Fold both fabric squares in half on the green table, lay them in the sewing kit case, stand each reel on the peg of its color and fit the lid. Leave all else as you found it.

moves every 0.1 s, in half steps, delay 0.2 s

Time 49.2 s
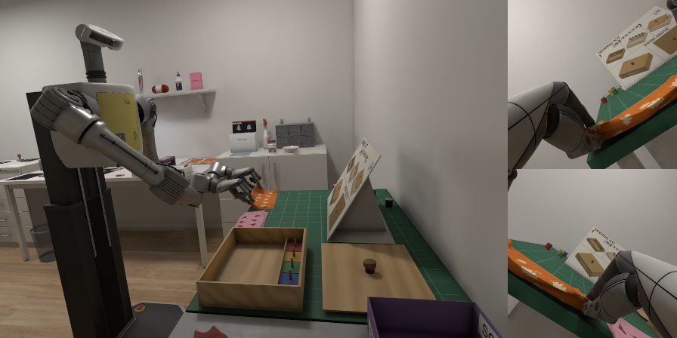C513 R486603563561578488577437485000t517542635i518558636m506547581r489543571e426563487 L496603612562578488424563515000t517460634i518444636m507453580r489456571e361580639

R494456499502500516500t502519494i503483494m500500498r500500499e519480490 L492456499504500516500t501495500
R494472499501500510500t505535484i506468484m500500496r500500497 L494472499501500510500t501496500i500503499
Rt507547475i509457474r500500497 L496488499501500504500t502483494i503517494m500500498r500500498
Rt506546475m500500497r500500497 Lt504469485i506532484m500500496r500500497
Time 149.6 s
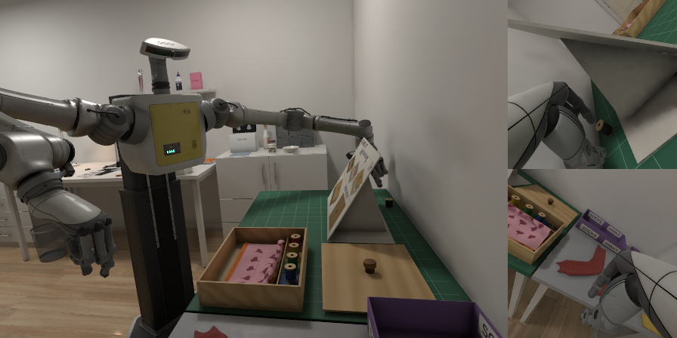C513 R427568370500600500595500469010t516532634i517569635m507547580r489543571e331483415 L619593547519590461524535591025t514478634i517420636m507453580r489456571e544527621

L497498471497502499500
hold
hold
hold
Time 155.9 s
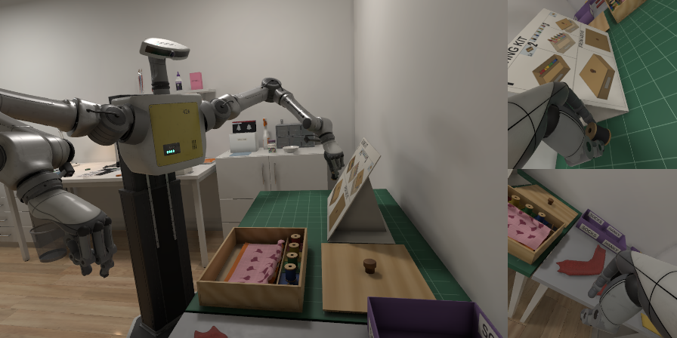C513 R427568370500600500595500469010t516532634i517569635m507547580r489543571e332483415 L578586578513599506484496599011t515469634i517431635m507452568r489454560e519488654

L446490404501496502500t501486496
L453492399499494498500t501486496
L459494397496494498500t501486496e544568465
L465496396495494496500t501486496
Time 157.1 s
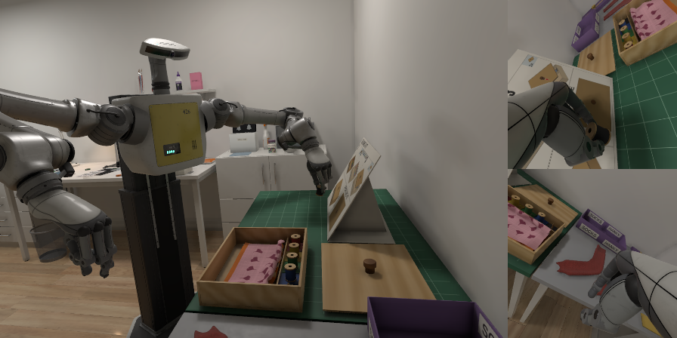C513 R427568369500600500595500469010t516532634i517569635m507547580r489543571e331483415 L552583511514599506473498596011t515469634i517431635m507452568r489454560e544531619

L469496395495496496500t501486496e514540386
L471496397497496495500t501486496e508536383
L469498398497496495500t501486496e500532384
L468498396497496495500t501486496
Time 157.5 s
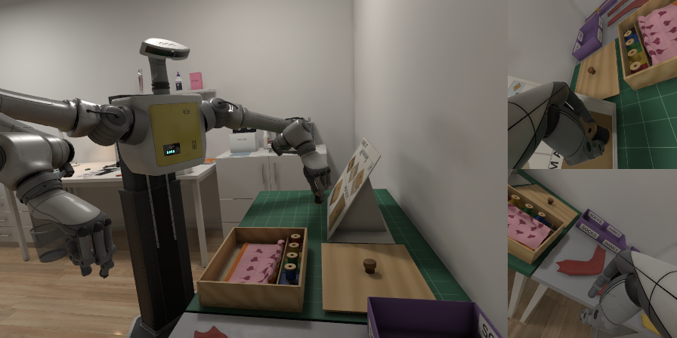C513 R427568369500600500595500469010t516532634i517569635m507547580r489543571e331483415 L546583488516599504470501595011t515469634i517431635m507452568r489454560e548540594

L463498397497494495500t501486496
L462498398495494496500t501486496
L460498399494494495500t501486496
L458498400495494493500t501486496e468508389
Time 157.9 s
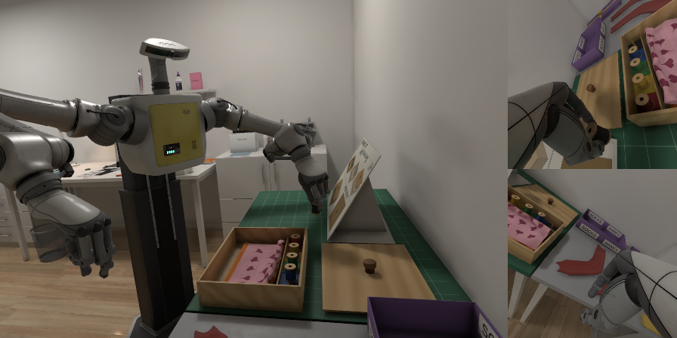C513 R426569369500600500595500469010t516532634i517569635m507547580r489543571e331483415 L539582465519598504466503594011t515469634i517431635m507452568r489454560e545545569

L455498402495494493500t501486496e462504391
L455500402494494495500t501486496e457502394
L454500401494492495500t501486496
L454500401494492495500t501486496
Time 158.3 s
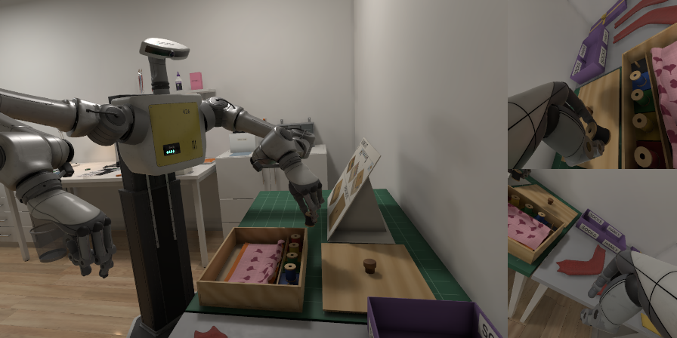C513 R426569369500600500595500469010t516532634i517569635m507547580r489543571e331483415 L530582443523597502462507592011t515469634i517431635m507452568r489454560e538546546

L453498403495494493500t501486496
L455500405495494493500t501486496e437476405
L458502410494492495500t501486496e437470412
L465504420495494496500t501486496
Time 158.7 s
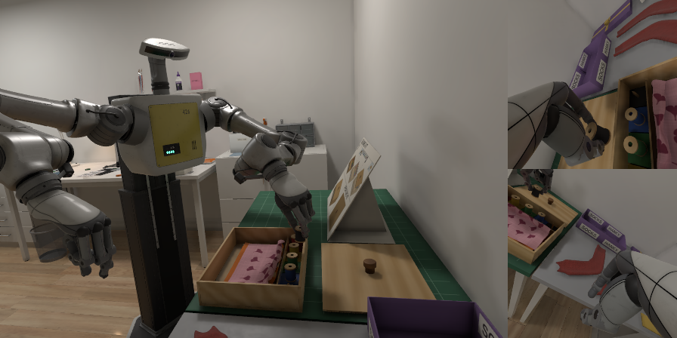C513 R426569369500600500595500469010t516532634i517569635m507547580r489543571e331483416 L520583421527596502457510590011t515469634i517431635m507452568r489454560e525544525

L473512439496496498500t501486496
L481522455t501486496
L489530469t501486496
L494532477t501486496
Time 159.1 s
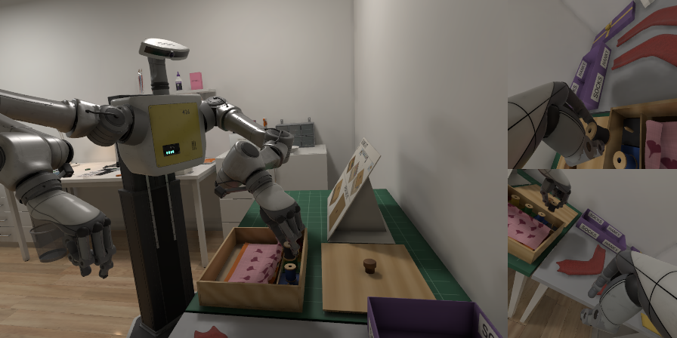C513 R426569369500600500595500469010t516532634i517569635m507547580r489543571e331483416 L513585405529596501454513588011t515469634i517431635m507452568r489454560e512541511

L498522489t501486496
Lt501486496
Lt501486496
Lt501486496
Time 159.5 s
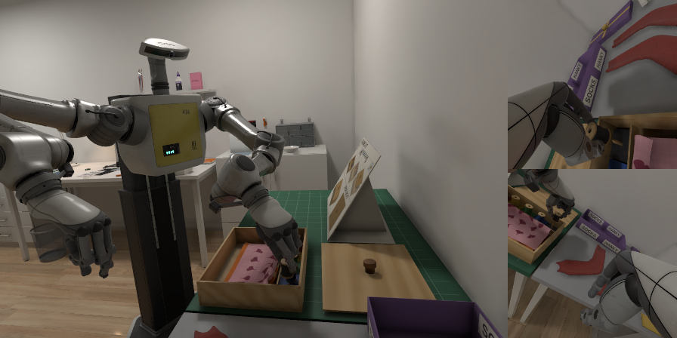C513 R426569369500600500595500469010t516532634i517569635m507547580r489543571e331483416 L512590400529596501454513588011t515469634i517431635m507452568r489454560e508543509

L502498503499500498500t501486496
Lt501486496
L499504503t501486496
L499514506t501486496
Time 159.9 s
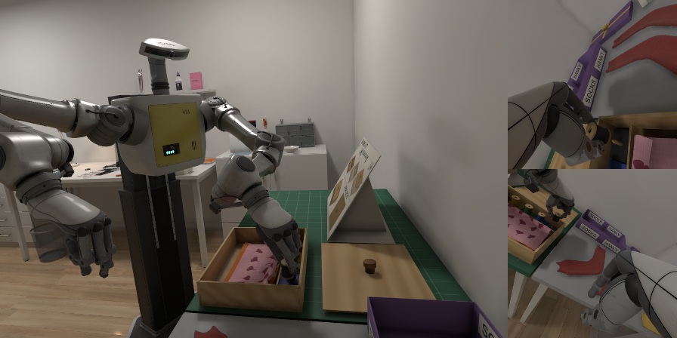C513 R426568369500600500595500469010t516532634i517569635m507547580r489543571e331483416 L512590400530596500454514588011t515469634i517431635m507452568r489454560e508543509

L499522506t501486496
L501524504t501486496
L499524503t501486496e491502497
L499522503t501486496e494498495
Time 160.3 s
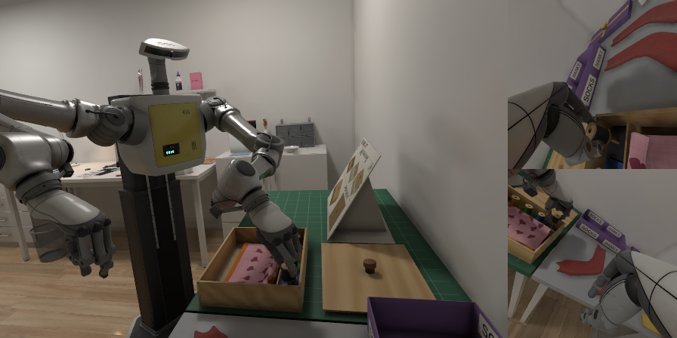C513 R426568369500600500595500469010t516532634i517569635m507547580r489543571e331483416 L512594400530596500454514588011t515469634i517431635m507452568r489454560e507545510

L499522503t501486496e494498495
L499524503t501486496e494496495
L499516503t501486496
L499506503t501486496
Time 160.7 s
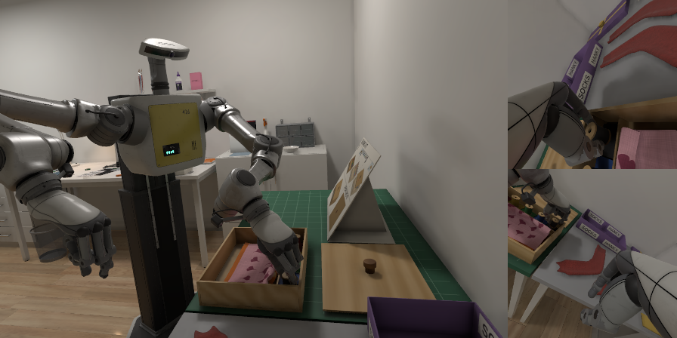C513 R426569369500600500595500469010t516532634i517569635m507547580r489543571e331483416 L512600400530596500454514588011t515469634i517431635m507452568r489454560e507545509

Lt501486496
Lt501486496i502513496
Lt501486496
Lt500493498i501507498
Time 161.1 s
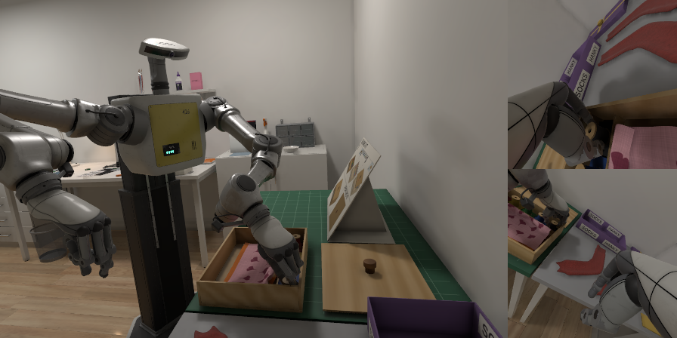C513 R426568369500600500595500469010t516532634i517569635m507547580r489543571e331483416 L512601400530596500454514588011t515469634i517431635m507452568r489454560e507545509

Lt500499500i499500500
Lt500501500i500499500
hold
Lt500501500i501499500
Li500499500
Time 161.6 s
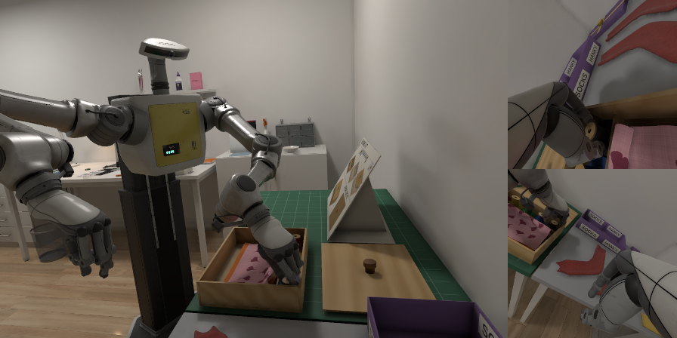C513 R426568369500600500595500469010t516532634i517569635m507547580r489543571e331483416 L512602400530596500454514588014t515471634i517430635m507452568r489454560e507545509

Lt500501500i500498500
L499496503
hold
L499492503
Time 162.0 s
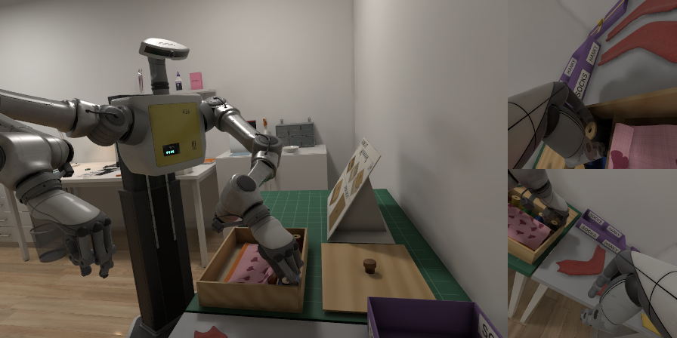C513 R426568369500600500595500469010t516532634i517569635m507547580r489543571e331483416 L512602400530596500454514588015t515471634i517429635m507452568r489454560e507545509

L499490503i500499500
L499484503
R515498507500498500500t499496500i499504500 L501478504
R540500516500494500500t499493500i500507500 L501468504
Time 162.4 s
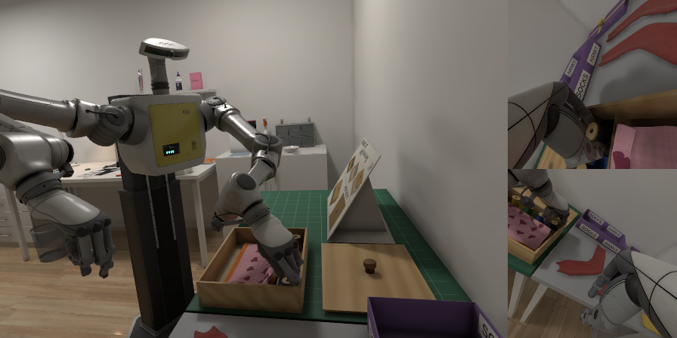C513 R426568369500600500595500469010t516532634i517569635m507547580r489543571e331483416 L512600400530596500454514588016t515472634i517428635m507452568r489454560e507544509

R570502525500490500500t498490500i499510500 L501458504t500501500i500499500m500501505r500502504
R595504532500486500500i500508500 L499448503i500498500m500502507r500503507
R606504534500484500500 L500442510t500501500m500501508r500503507
R607504536499484498500 L501438523t500501500m500500506r500501506e527470508
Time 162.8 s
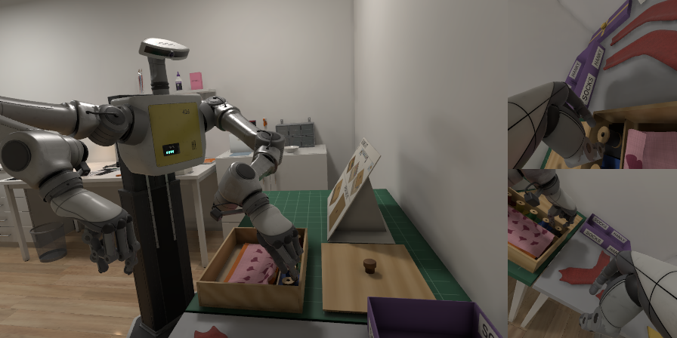C513 R440569374500600501597500476024t514523634i516579635m507547580r489543571e337493409 L512592400530596500454514588016t515472634i517427635m507453573r489456564e510541509

R608502538499484498500t500499500 L506444544499500503500m500500502r500500504e545474523
R608502538499484498500 L509456566500500507500i499500500m500500502r500500503
R611504538499484498500 L514470585502498511500m500500502r500500502
R610504536500484500500 L516480598502498511500
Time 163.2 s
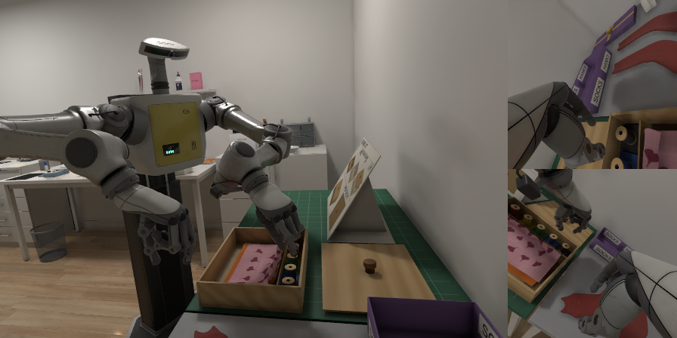C513 R463571381500600501599500488027t514521634i516581635m507547580r489543571e352510400 L513581408528596499454514588017t515473634i517425635m507454578r489457570e520537515

R609504535498484501500 L515486604501498509500
R607504536497484499500e606538485 L515486604501498509500e556512578
R605504537499484498500 L515486604502498511500e551506579
R605504537499484498500 L516484605502498511500e546506582
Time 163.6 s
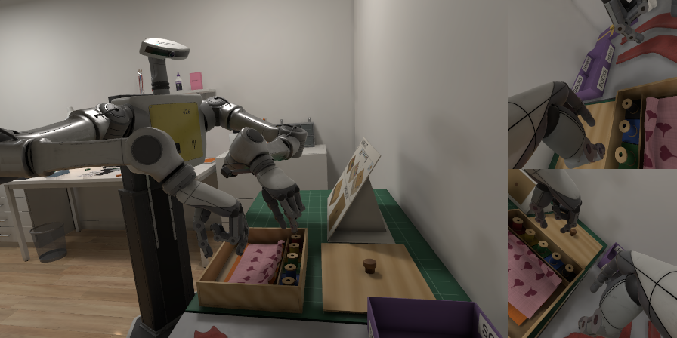C513 R487572388499600500600501500027t514521634i516581635m507547580r489543571e374520396 L516577429521598499452511587017t515473634i516425635m507454579r489457571e532540532

R606508539499482498500 L516486605502498511500e540508584
R606512539499482498500 L515486604502498511500e537506586
R605514540499486498500 L515488604502498511500e534502588
R601516542 L515488604502498511500
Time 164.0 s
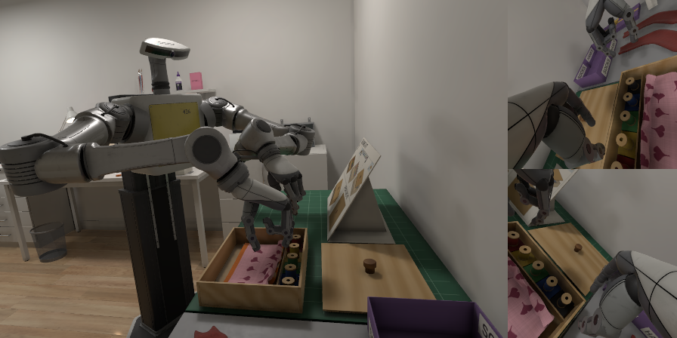C513 R510574396499600500599501513027t514521634i516581635m507547580r489543571e398526397 L519574451514599499450508587017t515473634i516425635m507454579r489457571e542541551

R599518542 L515486606502498511500
R597522543 L515486606502498511500
R598524544 L515486604502500511500
R598528544 L516486601501500509500e515482606
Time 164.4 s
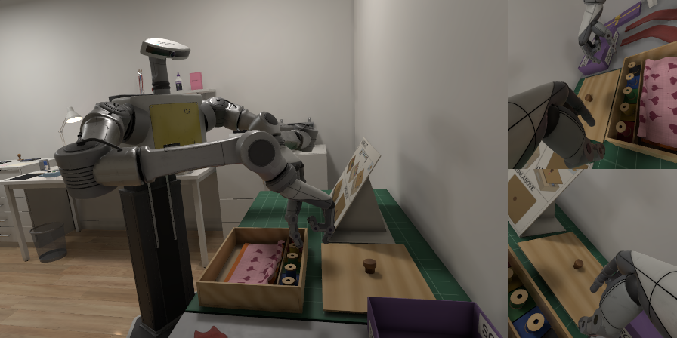C513 R531579405499600500599501516027t514521634i516581635m507547580r489543571e419530403 L522571472507600499449504586017t515473634i516425635m507454579r489457571e547541571

R597530543 L514488592501498509500e509478598
R595530544 L509492574501498509500e503482583
R583528540 L506494547
R566522533
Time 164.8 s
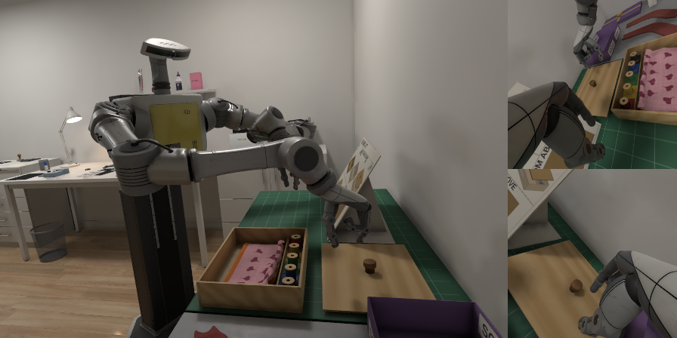C513 R553585414499600500599501516027t514521634i516581635m507547580r489543571e441532416 L525569491501600499448501586017t515473634i516425635m507454579r489457571e549538592

R541514518 L498498504
R515506504
hold
hold
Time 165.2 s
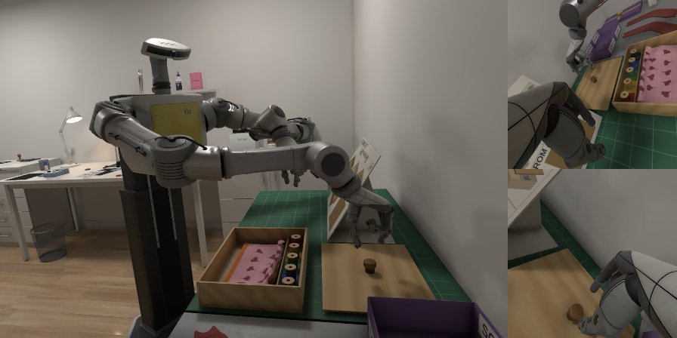C513 R563589419499600500599501516027t514521634i516581635m507547580r489543571e452532425 L525569494500600499448501586017t515473634i516425635m507454579r489457571e549537595

R496498501
hold
hold
R496498498
hold
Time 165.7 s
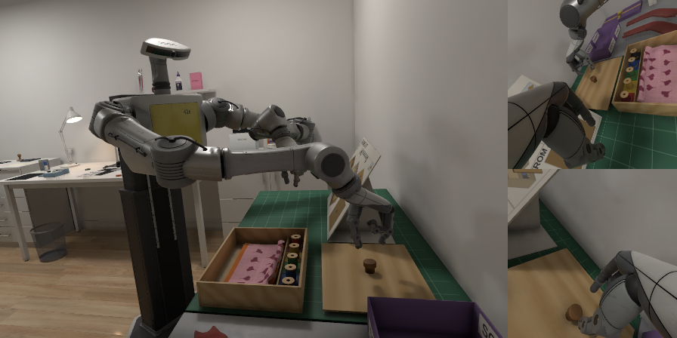C513 R563589419500600500599500516027t514521634i516581635m507547580r489543571e451533425 L525568494500600500448500586017t515473634i516425635m507454579r489457571e549537595

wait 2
Rt500499500i500502500m500500501
Rt499493501i501510502m499501512
Rt497482501i504517502m498515537
Rt496474500i506524500m499539550
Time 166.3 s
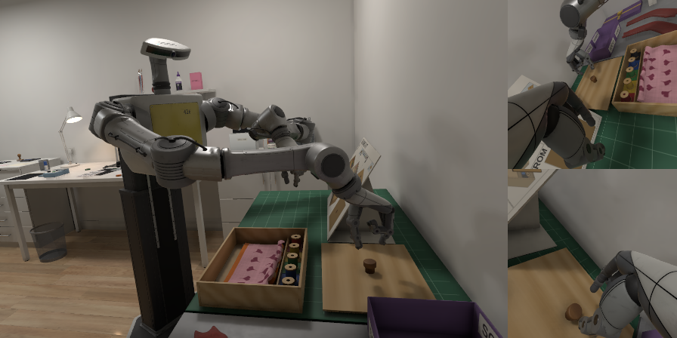C513 R563589419500600500599500516028t514520634i516582635m507547581r489543571e451533425 L525568494500600500448500586017t515473634i516425635m507454579r489457571e549537595

Rt496477498i506517499m500559539
Ri505513497m502542517
Rm502528502
hold
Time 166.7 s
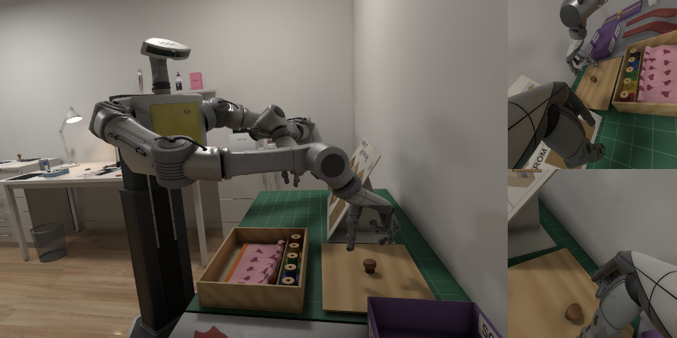C513 R563589419500600500599500516093t509492634i523608636m506595636r489543571e451533425 L525568494500600500448500586017t515473634i516425635m507454579r489457571e549537595

Ri501504499m500507499
R496502501t501505500i501501499m500494499
R496510501t501509501i501497500m500490500
R495518503t502510501i500492500m500488500
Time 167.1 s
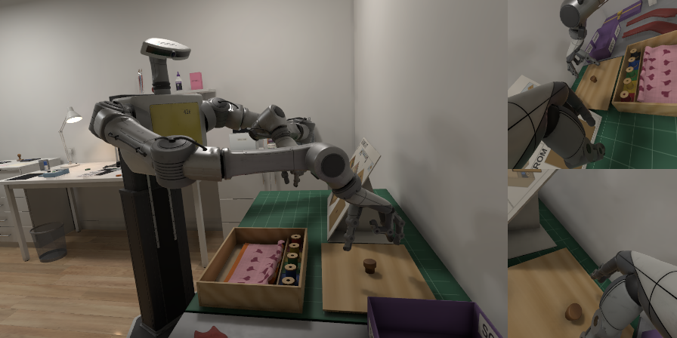C513 R563589419500600500599500516104t509490633i525610636m507612635r489543571e451533425 L525568494500600500448500586017t515473634i516425635m507454579r489457571e549537595

R495520503t502510500i500491500m500490500
R496522501t502510500i500490500m500490500
R496522501t502510500i500490500m500490500
R496520501t502510500i500490500m500489500
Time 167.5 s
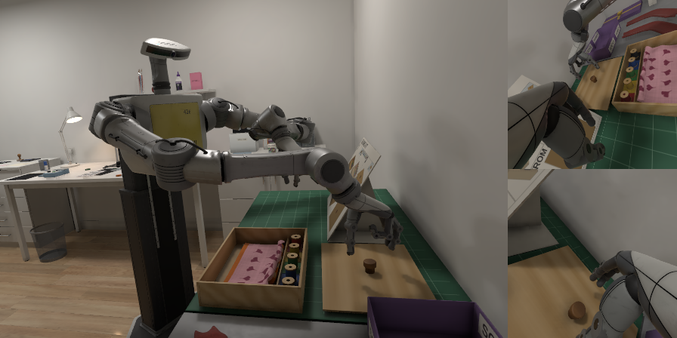C513 R563593419500600500599500516079t511504634i525600636m507597635r489543571e451535426 L525568494500600500448500586017t515473634i516425635m507454579r489457571e549537595

R496520501t502510500i500490500m500489500
R496520501t502510500i500490500m500490500
R495520503t501508500i500490500m500495500
R495518503t500502500i500495500m500497500
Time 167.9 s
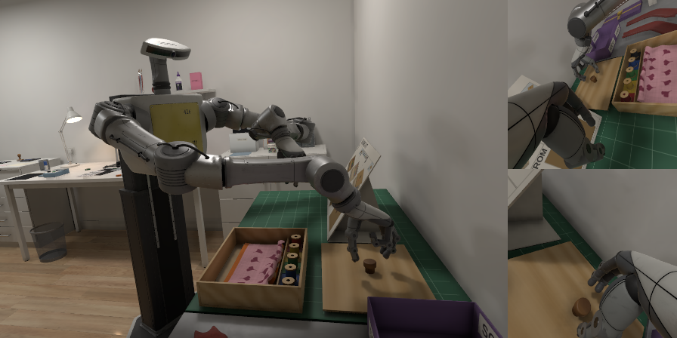C513 R563598419500600500599500516053t513516634i525587636m507584635r489543571e452538427 L525568494500600500448500586017t515473634i516425635m507454579r489457571e549537595

R496516501t500502500i500497500
R496512501t500504499i500496499m500496499
R496512501t500501500i500499500m500499500
R496508501t500501500
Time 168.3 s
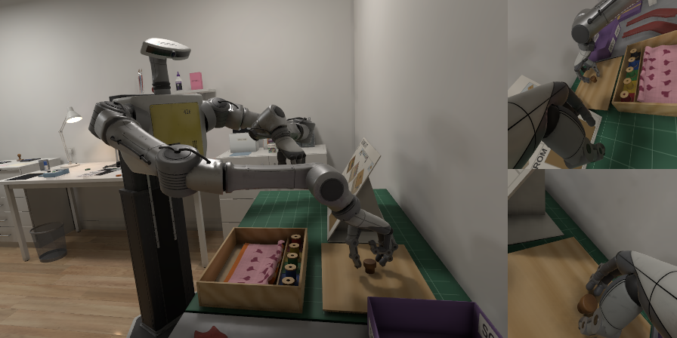C513 R563602419500600500599500516042t514521634i525579636m507579635r489543571e452539428 L525568494500600500448500586017t515473634i516425635m507454579r489457571e549537595

Ri500501500
R497498502m500501500
Rt500501500i500497500m500498500
Rt501504500i500495500m500495500
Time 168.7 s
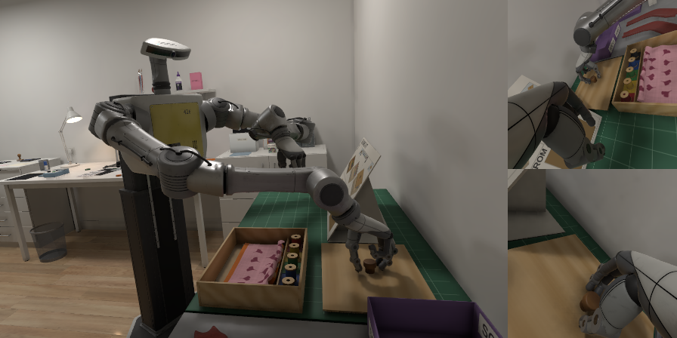C513 R563604419500600500599500516039t514523634i525578635m507578635r489543571e452540429 L525568494500600500448500586017t515473634i516425635m507454579r489457571e549537595

Ri500495500
Rt501504500i500494500m500495500
Rt501503500i500495500m500495500
Rt500503500i500495500m500495500
Rt501503500i500494500m500498500
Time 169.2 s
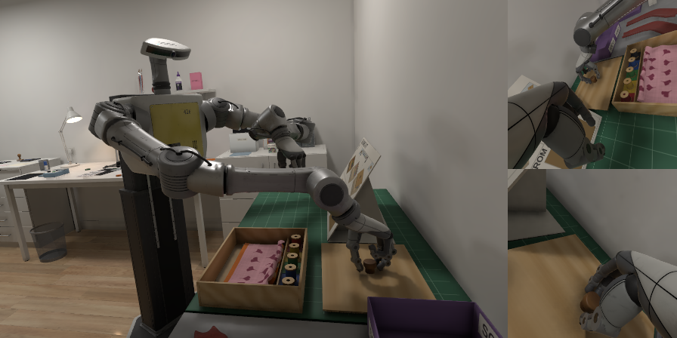C513 R563604419500600500599500516028t515527634i526571636m507572635r489543571e452540429 L525568494500600500448500586017t515473634i516425635m507454579r489457571e549537595

Rt501504501i500499500m500501500
Rt500504499i499497499m500496499
Rt501515496i499492497m499491497r500500497
Rt502524491i498486495m499486494
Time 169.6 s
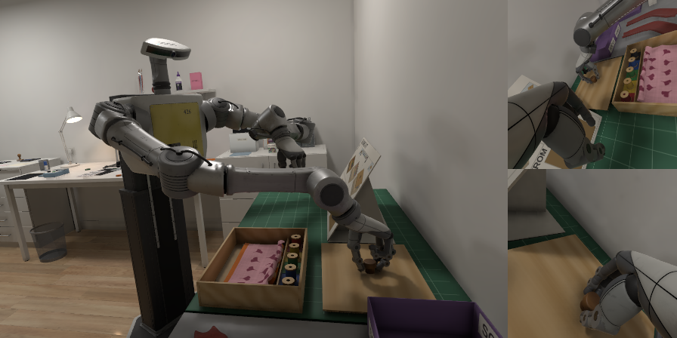C513 R563604419500600500599500516024t515530635i526569636m507571636r489543571e452540429 L525568494500600500448500586017t515473634i516425635m507454579r489457571e549537595

Rt502526491i498485495m499486494r500500497
Rt502525491i498485495m500488495r500500497
Rt501523492r500500497 L496498501
Rt501523492r500500497
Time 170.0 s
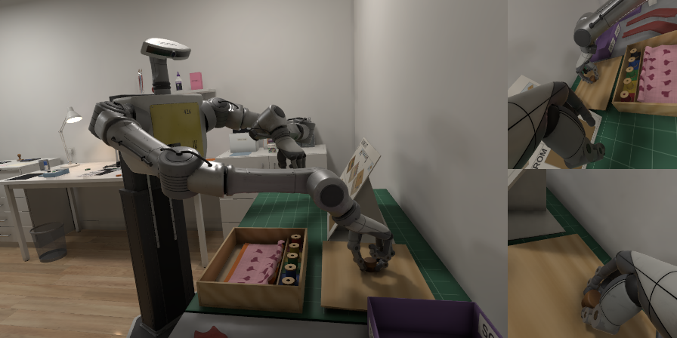C513 R563604419500600500599500516015t516534633i526566635m506565634r489544567e452540429 L525569494500600500448500586017t515473634i516425635m507454579r489457571e549537595

Rt501523491r500501497
Rt501523491r500501497
Rt501523491r500501497
Rt501523492
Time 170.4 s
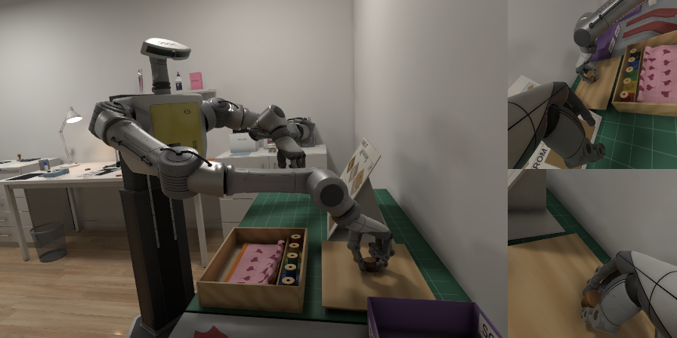C513 R563604419500600500599500516015t516535633i527565635m507566634r489544563e452540429 L525569494500600500448500586017t515473634i516425635m507454579r489457571e549537595

R496492501t501523492r500501498
R494492502t501523492
Rt501523491r500502499
Rt501523491
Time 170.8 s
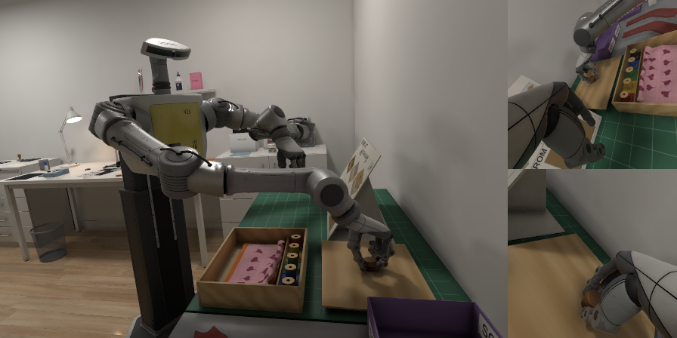C513 R562604419500600500599500516015t516535633i527565635m507566634r489546561e452540429 L525569494500600500448500586017t515473634i516425635m507454579r489457571e549537595

Rt501523492i496486495
R497494502t501523492
R497480502t501523492
R496458501t500523492e500476490
R496440501t500523492
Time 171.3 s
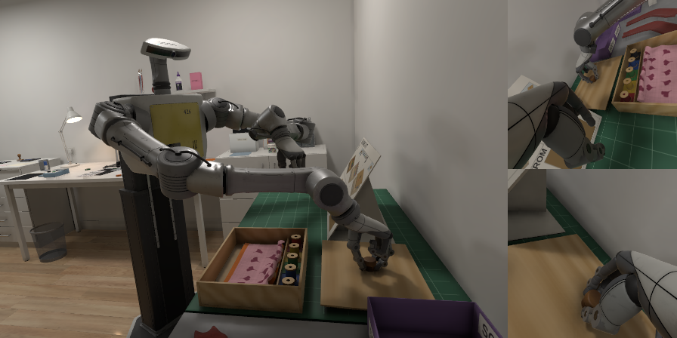C513 R562604419500600500599500516015t516535633i526566635m507566634r489547560e452540428 L525569494500600500448500586017t515473634i516425635m507454579r489457571e549537595

R496430501t500523492
R494426502t500523492
R491428501t500523492
R476440504t500523492
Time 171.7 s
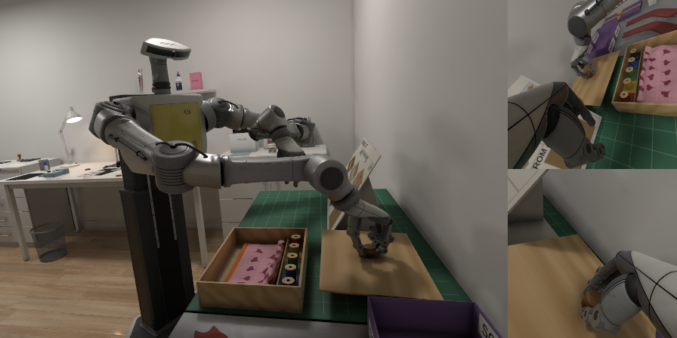C513 R562592419500600500599500516015t516535633i526566635m507566634r489547560e450533424 L525569494500600500448500586017t515473634i516425635m507454579r489457571e549537595

R452458511t500523492
R427478514t500523492
R414492515t500523492e422510449
R408500517t499523492e420512453
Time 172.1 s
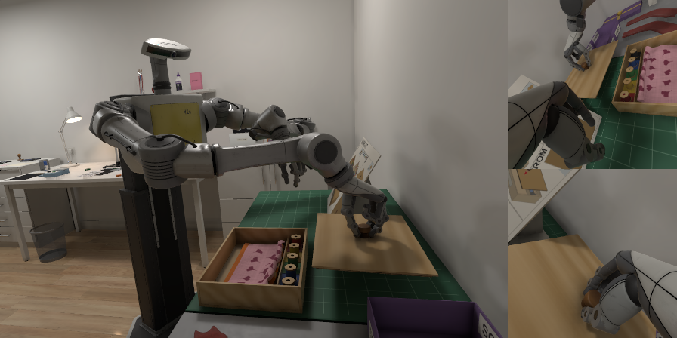C513 R556581420500600499599500516015t516535633i526566635m507566634r489547560e440532415 L525569494500600500448500586017t515473634i516425635m507454579r489457571e549537595

R409504519t499523492e421516462
R409504519t499523492e423516468
R409504519t499523492e425510471
R409504519t499523492e424508474
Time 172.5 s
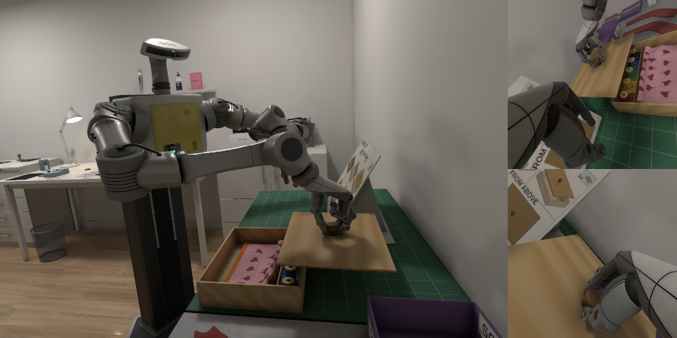C513 R537582424500600499599500516015t516535633i526566635m507566634r489547560e422535406 L525568493500600500448500586017t515473634i516425635m507454579r489457571e549537595

R409504519t499523492e425508479
R409504519t499523492e424504481
R410504520t499523491
R416504519t499523491m500490496
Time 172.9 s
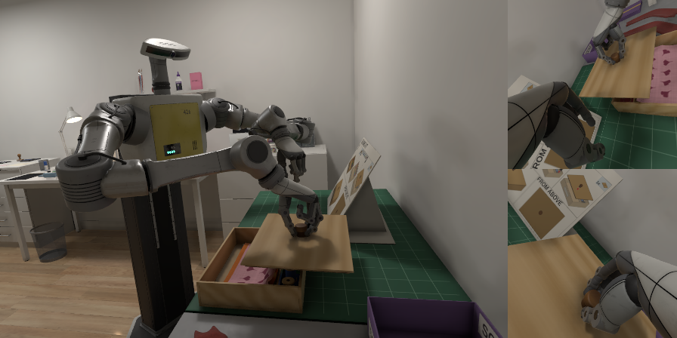C513 R518583427501600499599500516015t516535633i526566635m507566634r489547560e405536400 L525568493500600500448500586017t515473634i516425635m507454579r489457571e549537595

R429504517t498523492
R452502511t498522492
R477500506t498522492
Rt498523492
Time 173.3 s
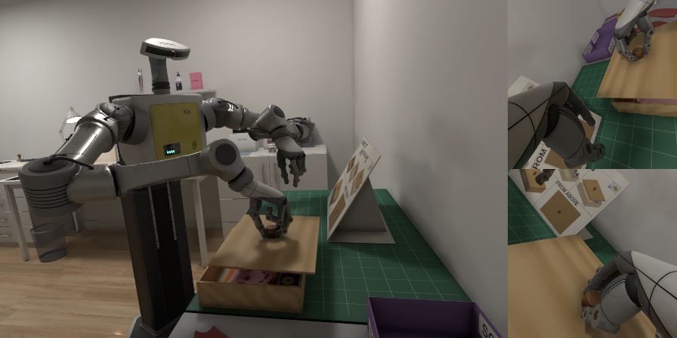C513 R502584431500600499599500516015t516535633i526566635m507566635r489547560e392536399 L525568493500600500448500586017t515473634i516425635m507454579r489457571e549537595

Rt498523492
Rt498523492
Rt498523492
Rt498523492
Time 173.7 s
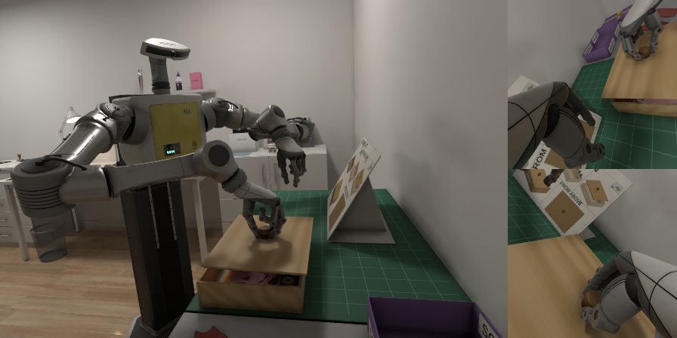C513 R501584431500600500599500516015t516535633i526566635m507566635r489547560e392536398 L525569493500600500448500586017t515473634i516425635m507454579r489457571e549537595

R501498502t498523492
R501500502t497523492
Rt497523491
Rt497523491
Rt497523492
